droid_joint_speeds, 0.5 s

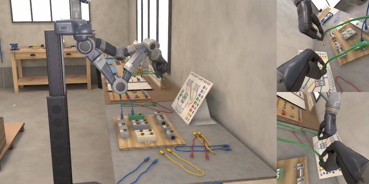R joints 4 41 -12 97 31 -102 -29, 528 -87 1149, 7 -3 -100, 63 77 3, 3, tips 12 34 124, 16 58 126, 7 46 62, -10 43 55, -22 42 50. L joints 25 68 -66 70 84 -71 -47, 573 35 1116, 11 -2 -99, -15 99 -3, 2, tips 12 -34 124, 16 -58 126, 7 -45 62, -10 -43 56, -22 -42 51. Torso joints 741. Base. Camera 123 -1955 1524, 14 96 -25, 99 -15 -1

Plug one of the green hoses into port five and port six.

[0.00, 0.00, 0.01, 0.00, 0.01, 0.00, 0.00, 1.00, 0.000, 0.000, 0.000, 0.000, 0.000, 0.000, 0.000, -0.002, 0.002, 0.000, 0.000, 0.000, 0.000, 0.000, 0.000, -0.02, -0.03, -0.01, -0.02, -0.01, 0.01, 0.04, 1.00, -0.002, 0.000, 0.001, 0.000, -0.001, 0.002, 0.000, 0.000, 0.002, 0.000, 0.000, 0.000, 0.000, 0.000, 0.000, 0.000, 0.000, 0.000, 0.000]
